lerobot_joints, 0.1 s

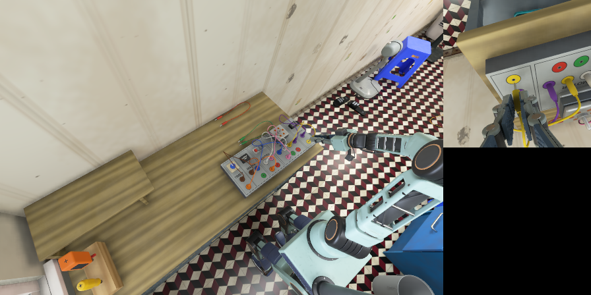R joints 60 15 -4 128 68 38 -119, 371 -321 96, 63 1 -78, -1 100 0, 11. Torso joints 310. Base. Camera 248 396 952, 36 -30 -88, -58 -81 4
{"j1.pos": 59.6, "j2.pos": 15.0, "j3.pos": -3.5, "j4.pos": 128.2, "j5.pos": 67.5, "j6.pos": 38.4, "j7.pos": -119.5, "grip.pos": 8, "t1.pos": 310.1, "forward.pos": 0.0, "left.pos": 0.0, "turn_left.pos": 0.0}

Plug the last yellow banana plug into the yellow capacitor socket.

{"j1.pos": 59.7, "j2.pos": 15.8, "j3.pos": -3.3, "j4.pos": 128.2, "j5.pos": 68.5, "j6.pos": 38.0, "j7.pos": -120.6, "grip.pos": 0, "t1.pos": 310.1, "forward.pos": 0.0, "left.pos": 0.1, "turn_left.pos": 0.0}
